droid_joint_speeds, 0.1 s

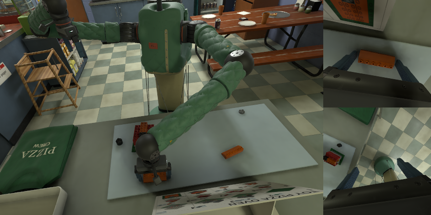R joints 115 65 -84 121 -65 108 -87, 576 -324 385, 0 0 -100, -52 -85 0, 110. L joints 96 25 -108 70 101 -76 58, 968 129 25, 0 0 -100, 26 -96 0, 110. Torso joints 575. Base. Camera 1290 279 715, -72 -20 -66, -20 98 -8

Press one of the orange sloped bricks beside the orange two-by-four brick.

[0.00, 0.00, 0.00, 0.00, 0.00, 0.00, 0.00, 0.00, 0.00, 0.00, 0.00, 0.02, 0.00, -0.01, 0.01, 0.36, 0.000, 0.000, 0.000, 0.00]
